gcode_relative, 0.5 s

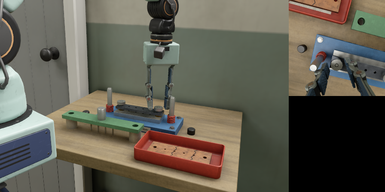R 484 -59 85, 0 -1 -100, -74 67 -1, 39. Base. Camera -134 -499 355, 74 59 -31, 63 -77 3

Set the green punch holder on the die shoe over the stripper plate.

G91 G1 X-33.6 Y20.4 Z44.4 A0.0 B-0.1 C14.0 S60.2
